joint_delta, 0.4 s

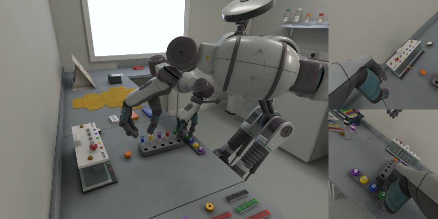R joints 108 13 -101 130 37 -90 96, 454 186 27, 0 0 -100, 91 41 0, 20, tips 21 30 153, 23 86 155, 9 54 93. L joints 140 83 -103 110 78 -65 30, 684 489 246, 0 0 -100, -100 0 0, 26, tips 22 -35 153, 34 -81 155, 9 -81 155. Torso joints 429. Base. Camera 704 1020 544, -15 -90 -40, -99 16 1

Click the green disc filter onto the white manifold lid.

R500500500500500500500480t501507499i501492499m500500498 L500500500500500500500501t500500500m500500500 B500500500
